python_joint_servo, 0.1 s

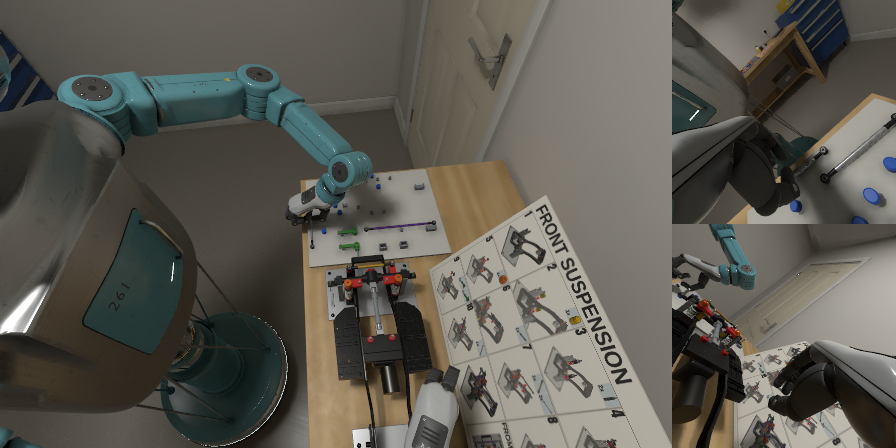R joints 49 19 -13 70 82 -68 -67, 631 -145 145, 35 45 -82, 29 79 55, 12, tips 15 33 124, 21 60 125, 4 60 125. L joints 72 42 -82 89 102 -103 -125, 383 240 32, -1 0 -100, 99 12 -1, 4, tips 17 -33 106, 18 -61 108, 6 -43 74. Torso joints 325. Base. Camera 507 -228 732, -7 55 -83, 100 4 -6
right.servo_j([0.858, 0.332, -0.222, 1.223, 1.435, -1.179, -1.168])
right.gripper.move(0.012)
right.move_thumb(0.015, 0.033, 0.124)
right.move_index(0.021, 0.060, 0.125)
right.move_middle(0.004, 0.060, 0.125)
left.servo_j([1.261, 0.727, -1.435, 1.551, 1.788, -1.805, -2.177])
left.gripper.move(0.004)
left.move_thumb(0.017, -0.033, 0.106)
left.move_index(0.018, -0.061, 0.108)
left.move_middle(0.006, -0.043, 0.074)
torso.move(0.325)
base.move(0.000, 0.000, 0.000)

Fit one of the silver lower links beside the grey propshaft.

right.move_index(0.022, 0.060, 0.125)
left.servo_j([1.251, 0.723, -1.438, 1.540, 1.778, -1.797, -2.186])
left.move_middle(0.006, -0.043, 0.073)
